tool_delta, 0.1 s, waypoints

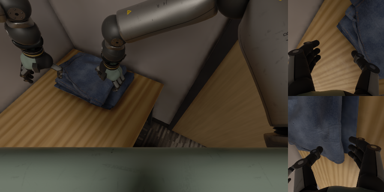R -167 502 369, -30 94 16, 84 34 -43, 69, tips 0 -46 145, 23 42 146, 0 41 146, -23 42 146. L -432 447 354, -36 93 3, 90 34 27, 86, tips 0 52 145, 23 -51 147, 0 -51 147, -23 -51 147. Base. Head 0 60. Camera 1429, 0 87 49, 100 0 0

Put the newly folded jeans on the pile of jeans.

R510501530505501500489t500509500i500495500m500495500r500495500 L501500500500501500501i500499500m500499500r500500500 B500499500 E499499
